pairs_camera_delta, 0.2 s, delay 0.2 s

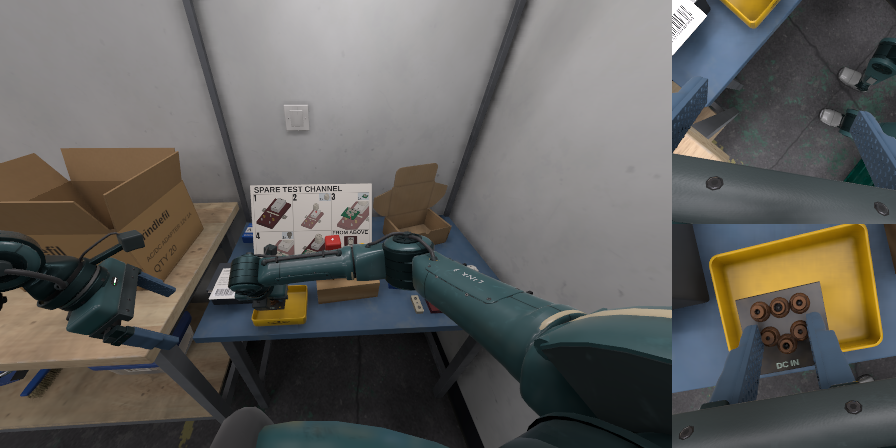R -173 200 609, -2 50 87, 100 -5 4, 34. L -306 163 406, 38 58 72, 53 50 -69, 110. Camera 1413, 0 -81 -59

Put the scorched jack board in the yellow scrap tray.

R: position x=-19 y=+4 z=+12 rotation rx=+0.2 ry=-0.5 rz=+0.2 grip=-34 | L: position x=+0 y=+0 z=+0 rotation rx=+0.0 ry=+0.0 rz=+0.0
